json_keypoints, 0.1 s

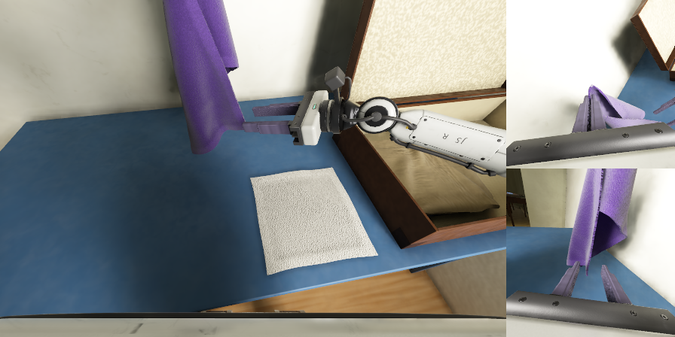R 541 0 178, 39 86 -33, 92 -39 5, 51. L 582 113 556, 86 -16 -49, -43 -73 -52, 3. Base. Head 0 52. Camera 146 0 478, 62 0 -78, 0 -100 0
{"right": {"points": [494.0, -103.6, 218.4, 507.9, 13.6, 176.7, 573.1, -14.4, 180.2]}, "left": {"points": [479.1, 132.1, 615.0, 576.8, 104.8, 549.9, 586.8, 121.7, 561.9]}, "base": [0.0, 0.0, 0.000], "head": [0.001, 0.900]}

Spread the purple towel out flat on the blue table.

{"right": {"points": [504.8, -84.5, 210.5, 518.9, 32.7, 168.6, 584.1, 4.6, 172.3]}, "left": {"points": [479.0, 132.6, 615.3, 577.3, 106.3, 551.0, 586.2, 121.3, 561.6]}, "base": [0.3, 0.0, 0.000]}
